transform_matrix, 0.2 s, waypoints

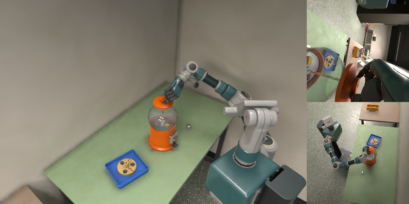R 585 -49 1188, 47 64 -60, -80 59 0, 20, tips 15 23 124, 15 71 125, 6 45 62, -10 43 56, -22 41 51. Base. Camera -162 555 1910, 64 -46 -61, -59 -81 -1
matrix: -0.360 -0.804 0.473 0.585 -0.481 0.595 0.644 -0.049 -0.799 0.004 -0.601 1.188; gripper: 0.020; thumb: 0.015 0.023 0.124; index: 0.015 0.071 0.125; middle: 0.006 0.045 0.062; ring: -0.010 0.043 0.056; little: -0.022 0.041 0.051
base: 0.000 0.000 0.000

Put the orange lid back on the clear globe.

matrix: -0.370 -0.804 0.465 0.584 -0.480 0.595 0.645 -0.049 -0.795 0.016 -0.606 1.172; gripper: 0.005; thumb: 0.016 0.038 0.121; index: 0.017 0.057 0.122; ring: -0.011 0.042 0.056; little: -0.021 0.041 0.051
